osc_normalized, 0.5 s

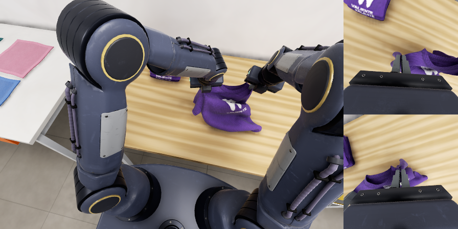R 519 -213 1029, 41 0 -91, -21 -97 -10, 4. L 495 -20 1013, 41 1 -91, 21 -97 9, 4. Base. Head 12 60. Camera 38 13 1546, 49 10 -87, 21 -98 0

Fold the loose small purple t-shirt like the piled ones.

[-0.140, -0.077, 0.422, 0.015, -0.233, -0.044, 0.94, -0.081, -0.070, 0.409, 0.011, -0.242, -0.025, 0.94, 0.000, 0.000, 0.000, 0.000, 0.000]
